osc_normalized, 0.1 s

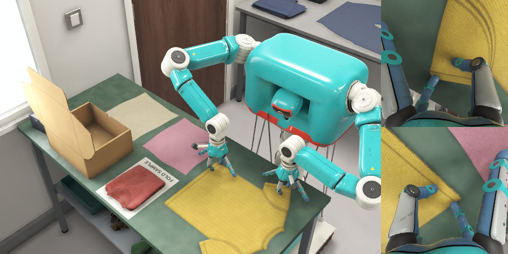R 376 -125 13, 1 0 -100, -100 0 -1, 34, tips 0 -24 123, 92 0 112, 0 23 123, -92 0 112. L 296 147 13, 1 -1 -100, 100 1 1, 34, tips 0 24 122, 96 0 108, 0 -24 122, -96 0 109. Base. Camera 1312 677 1257, -54 -54 -64, -69 72 -3

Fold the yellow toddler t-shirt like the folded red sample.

[0.000, 0.000, 0.000, 0.000, 0.000, 0.000, 0.37, 0.000, 0.000, 0.000, 0.000, 0.000, 0.000, 0.000, 0.000, 0.000, 0.000, 0.000, 0.000, 0.000, 0.000, 0.000, 0.000, 0.000, 0.000, 0.75, 0.000, -0.025, -0.010, -0.016, 0.000, 0.013, 0.000, 0.041, -0.020, 0.018, 0.000, 0.014, 0.000, 0.000, 0.000]
